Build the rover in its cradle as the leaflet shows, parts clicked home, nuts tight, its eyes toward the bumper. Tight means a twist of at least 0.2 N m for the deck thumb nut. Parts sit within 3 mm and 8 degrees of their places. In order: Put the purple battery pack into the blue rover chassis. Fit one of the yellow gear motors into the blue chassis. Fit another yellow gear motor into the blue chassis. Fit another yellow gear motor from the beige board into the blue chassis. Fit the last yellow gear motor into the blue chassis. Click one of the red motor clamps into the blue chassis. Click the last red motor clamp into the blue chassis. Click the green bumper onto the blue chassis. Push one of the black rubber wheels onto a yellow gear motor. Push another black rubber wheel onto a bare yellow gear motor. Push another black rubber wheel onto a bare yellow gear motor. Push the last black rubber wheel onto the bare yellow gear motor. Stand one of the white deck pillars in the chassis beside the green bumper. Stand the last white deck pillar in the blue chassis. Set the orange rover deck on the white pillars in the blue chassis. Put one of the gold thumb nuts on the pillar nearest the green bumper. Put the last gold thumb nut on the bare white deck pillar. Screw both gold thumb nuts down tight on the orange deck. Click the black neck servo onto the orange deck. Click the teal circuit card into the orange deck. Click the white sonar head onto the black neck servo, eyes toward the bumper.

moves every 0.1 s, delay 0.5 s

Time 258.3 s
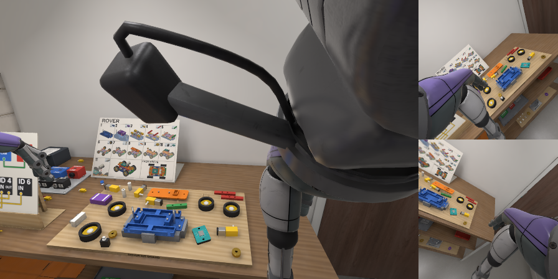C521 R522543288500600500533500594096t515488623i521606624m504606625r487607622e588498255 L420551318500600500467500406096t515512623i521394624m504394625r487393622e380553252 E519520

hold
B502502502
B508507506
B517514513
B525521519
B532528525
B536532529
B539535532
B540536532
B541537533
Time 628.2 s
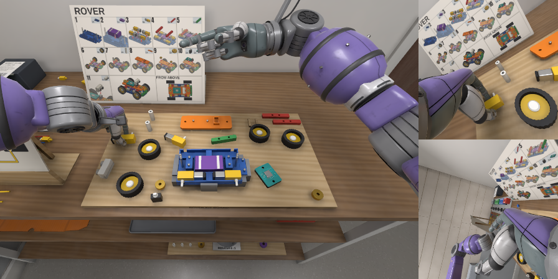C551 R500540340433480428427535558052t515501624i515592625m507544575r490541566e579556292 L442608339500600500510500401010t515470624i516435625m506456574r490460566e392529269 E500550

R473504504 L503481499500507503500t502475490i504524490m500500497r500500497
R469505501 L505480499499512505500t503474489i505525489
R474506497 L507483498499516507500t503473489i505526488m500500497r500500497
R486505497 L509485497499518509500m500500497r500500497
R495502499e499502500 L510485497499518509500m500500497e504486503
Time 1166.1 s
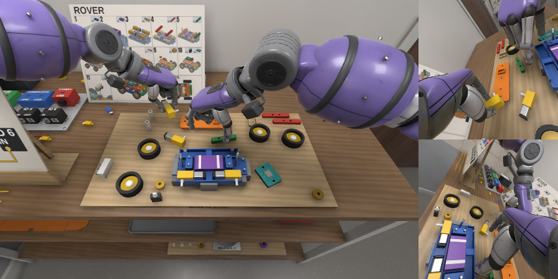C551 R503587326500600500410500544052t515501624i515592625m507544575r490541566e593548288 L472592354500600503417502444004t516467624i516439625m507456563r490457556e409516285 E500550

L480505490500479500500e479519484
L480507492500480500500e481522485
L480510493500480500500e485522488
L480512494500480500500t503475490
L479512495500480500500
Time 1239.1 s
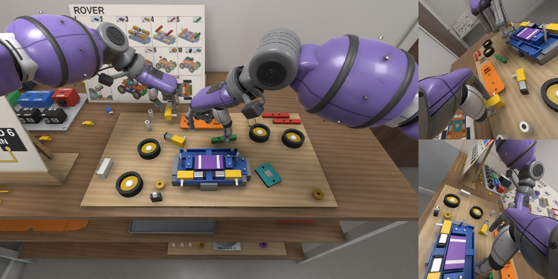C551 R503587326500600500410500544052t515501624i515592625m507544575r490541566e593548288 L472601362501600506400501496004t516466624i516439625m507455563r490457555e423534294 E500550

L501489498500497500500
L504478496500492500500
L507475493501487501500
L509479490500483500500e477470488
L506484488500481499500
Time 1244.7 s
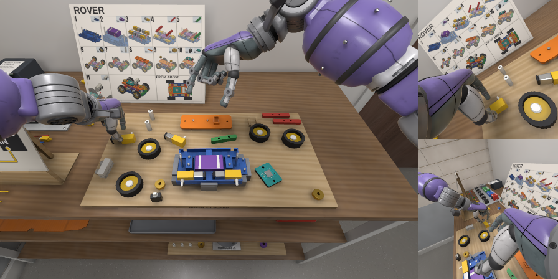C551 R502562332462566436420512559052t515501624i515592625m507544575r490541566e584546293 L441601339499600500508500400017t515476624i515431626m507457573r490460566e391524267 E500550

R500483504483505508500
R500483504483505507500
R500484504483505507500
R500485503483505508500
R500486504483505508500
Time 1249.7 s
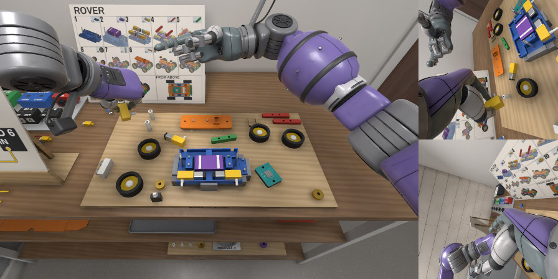C550 R487542340433480428427535558052t515501624i515592625m507544575r490541566e572557294 L454575335460582542416485448005t515468624i516440626m507456564r490458557e391514265 E500550

L504487497505516508500
L504487497505515508500e496504495
L502492498503510505500e496506496
Le498503498
L500500501
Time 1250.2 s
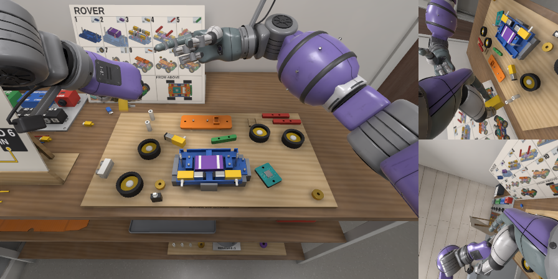C551 R487543340433480428427535558052t515501624i515592625m507544575r490541566e572557294 L456567333465571561406477473005t516468624i516440626m507455563r490457556e389514261 E500550

hold
hold
hold
L501494498503507503500
L503488497505513506500
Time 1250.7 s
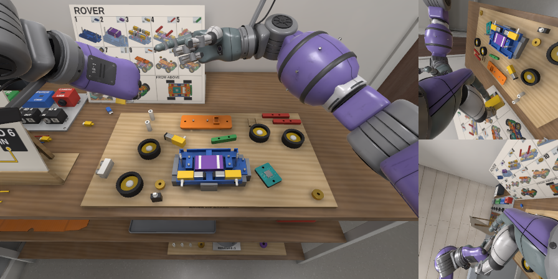C551 R487543340433480428427535558052t515501624i515592625m507544575r490541566e572557294 L458563333471564571405470489005t516468624i516440626m507455563r490457556e387515259 E500550

L504485497506517508500
L504486498506517508500
L503486498506517508500e497504495
L503486497506516508500e497503495
L503487497506517508500
L503486498506517508500
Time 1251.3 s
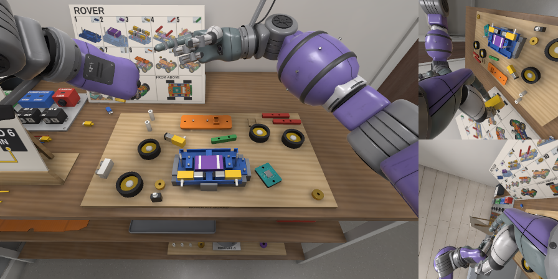C550 R487543340433480428427535558052t515501624i515592625m507544575r490541566e572557294 L459560332476560577406465498005t516468624i516440626m507455563r490457556e387514257 E500550

L503486498505516508500
L503486498505517509500
L503486498506517508500e499503499
L503486499506517508500
L502487499506516508500
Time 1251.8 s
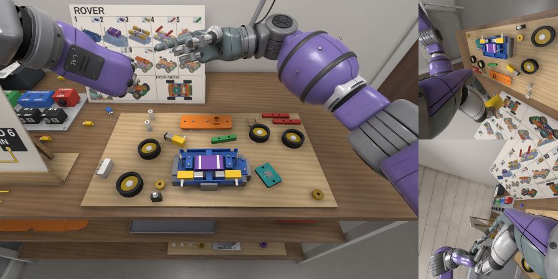C550 R487542340433480428427535558052t515501624i515592625m507544575r490541566e572557294 L461552331494548587416450521005t516468624i516440626m507455563r490457556e385515254 E500550

L503486499506516508500
L503485499506516508500
L503486499506517508500
L504487499506517508500
L504490498506516508500
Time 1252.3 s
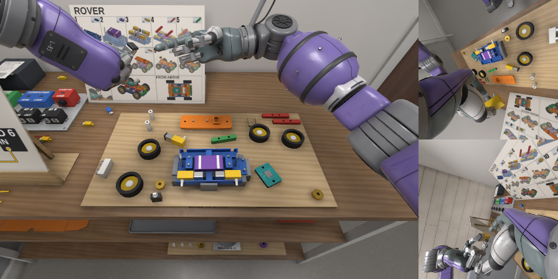C550 R487543340433480428427535558052t515501624i515592625m507544575r490541566e572557294 L463545331512540591431437537005t516468624i516440626m507455563r490457556e385515254 E500550

L506494498507516507500
L507498498509516506500
L508503497510516505500
L508507497510516504500e498503497
L509508497510516503500
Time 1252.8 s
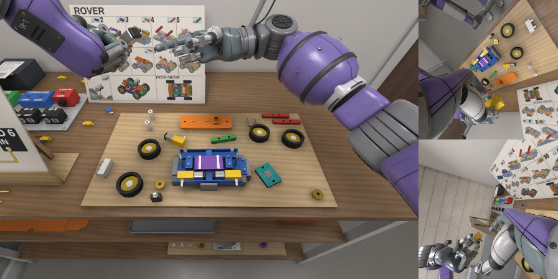C551 R487543340433480428427535558052t515501624i515592625m507544575r490541566e572557294 L466537330536533587457423547005t516468624i516440626m507455563r490457556e386514255 E500550

L510509498509515503500
L513508505506510502500
L515507511503505501500
L511504509501502501500
hold
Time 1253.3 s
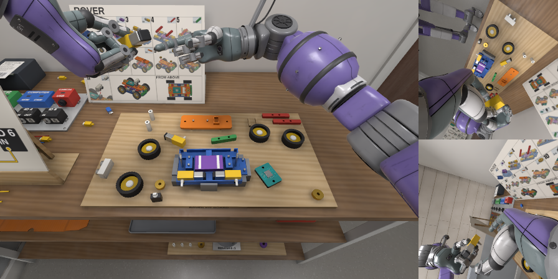C550 R487542340433480428427535558052t515501624i515592625m507544575r490541566e572557294 L471537328557524578478412543005t516468624i516440626m507455563r490457556e385515254 E500550

hold
hold
R505496501506498497500 L500500501
R510492501511497495500
R513491501514496493500
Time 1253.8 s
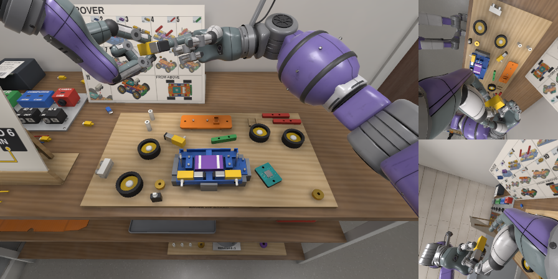C551 R487542340433480428427535558052t515501624i515592625m507544575r490541566e572557294 L477540330567520572487409539005t516468624i516440626m507455563r490457556e387515259 E500550

R513494501516496492500 L500499500500499500500
R511499501517496492500 L502495505496495499500
R510505501517496492500 L505492510492491497500
R509510501516495492500 L506494513489488497500
R508512501516495492500 L504500513487487497500
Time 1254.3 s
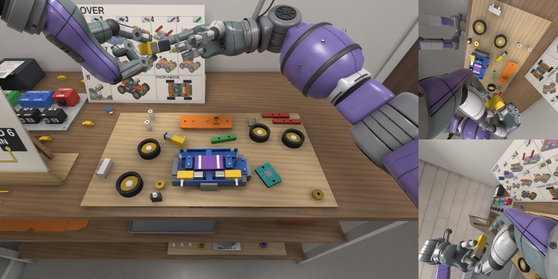C551 R489541340434488426427533559052t515501624i515592625m507544575r490541566e572554295 L477540331567520572486409538005t516468624i516440626m507455563r490457556e388515259 E500550

R507514500517496491500 L503507511487486496500
R507515500517496491500 L502513508487486496500e508494509
R507515500517496492500 L501518506487485496500
R507515499516495492500 L500519506487486496500
R507515499516495492500 L500521506487486496500
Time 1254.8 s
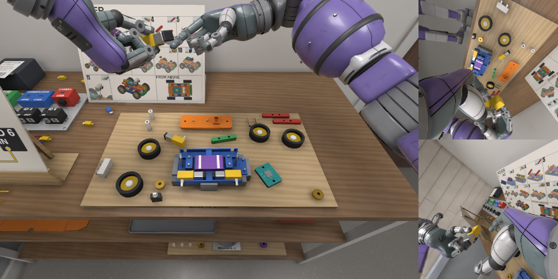C551 R496544340442522422426525562052t515501624i515592625m507544575r490541566e573545297 L478538335557527577478414547005t516468624i516440626m507455563r490457556e392512265 E500550

R506515499517496491500 L500521507487486497500
R506515499517496492500 L500520507487486497500t502473489
R507515499517496492500 L500520506487486496500
R507516499516496492500e512497496 L500521506487486496500e508500509
R506515499516496492500 L500520507487486497500
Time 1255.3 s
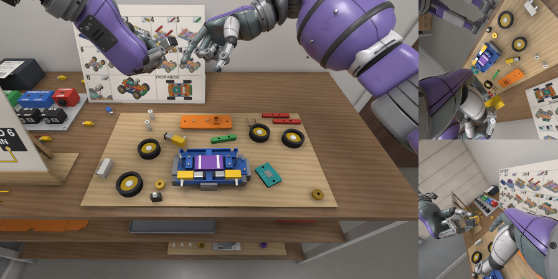C550 R500553340453553429424517563052t515501624i515592625m507544575r490541566e576543297 L478547339539543581458430557005t516468624i516440626m507455563r490457556e395511269 E500550

R507515498516495492500 L500519507487486497500
R507516498517495492500 L500521507487486496500
R507516498517496492500 L500521507487486496500
R507516498516496492500 L500521507487486496500
R508516498516496492500 L500521507487486496500
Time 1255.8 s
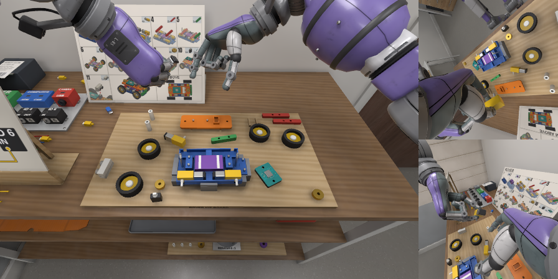C551 R504562341467577446422510561052t515501624i515592625m507544575r490541566e582542295 L478558342522560577439447559005t515468624i516440626m507455563r490457556e400511275 E500550

R508516498516496492500 L499520508488486497500e509504509
R508515498516496492500 L499520508488486497500e509505509
R509515498516496492500 L500520508488486496500e510507510
R509513498514496493500 L499521508487486496500
R507511498511497494500 L499521508487486496500
